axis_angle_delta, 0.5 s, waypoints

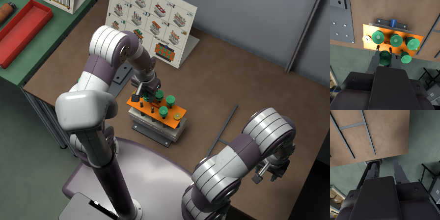R 310 -296 245, -1 0 -100, 0 -100 0, 46. L 354 201 254, 0 1 -100, 0 -100 -1, 30. Base. Camera -228 -276 1573, 38 26 -89, 52 -85 -3

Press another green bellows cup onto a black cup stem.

right position: 0.0 0.0 0.0
left position: -0.2 -2.5 -1.6; rotation: -0.97 0.25 0.00 0.9; gripper: 2.0
